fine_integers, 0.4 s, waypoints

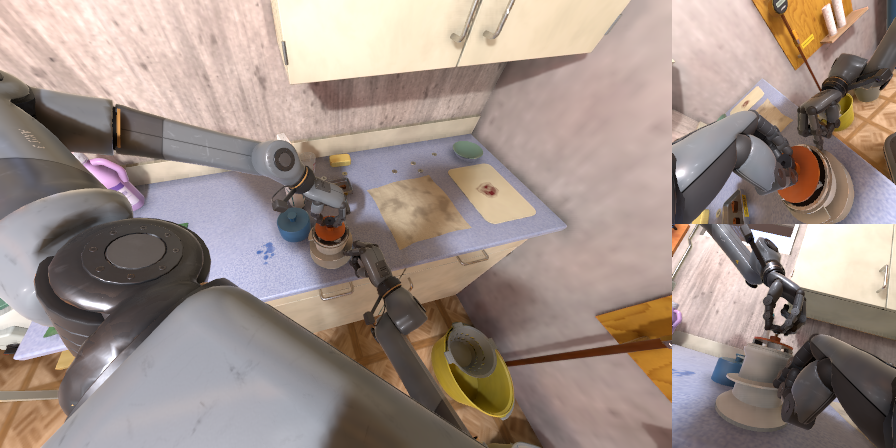R 406 162 64, 21 80 -56, 53 39 75, 0, tips 24 43 81, 24 48 124, 6 44 75, -13 40 67. L 416 229 165, -1 0 -100, -58 82 1, 20, tips 17 -27 124, 25 -61 125, 6 -65 125, -14 -43 56. Base. Head 30 54. Camera 113 37 644, 51 29 -81, 50 -87 0
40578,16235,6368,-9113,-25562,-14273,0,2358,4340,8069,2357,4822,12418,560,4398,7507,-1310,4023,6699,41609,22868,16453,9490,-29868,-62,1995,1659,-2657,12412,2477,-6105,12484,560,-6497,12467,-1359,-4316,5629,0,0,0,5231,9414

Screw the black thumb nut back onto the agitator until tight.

40638,16293,6317,-9118,-25566,-14270,0,2369,4410,8011,2360,5149,12422,560,4333,7503,-1264,3967,6720,41704,22794,16607,9498,-29860,-102,443,1764,-4080,12089,2475,-5381,12272,560,-5771,12221,-1339,-4323,5625,-4,0,-1,5227,9413
